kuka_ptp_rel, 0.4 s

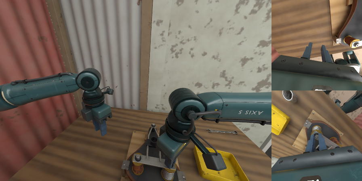R joints 107 29 -92 122 -74 87 -135, 323 -58 145, 1 0 -100, -75 66 0, 14. L joints 105 55 -87 120 106 -98 -140, 373 206 175, 0 -1 -100, -45 -89 1, 31. Torso joints 323. Base. Camera 120 17 467, 90 17 -40, 18 -98 0

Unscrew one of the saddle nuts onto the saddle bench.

R: PTP_REL {A1 3.14, A2 -0.39, A3 -3.15, A4 -0.08, A5 1.43, A6 -2.49, A7 36.84}
R: GRIP(25.2)
L: PTP_REL {A1 0.00, A2 0.04, A3 0.00, A4 0.05, A5 -0.01, A6 0.02, A7 0.01}
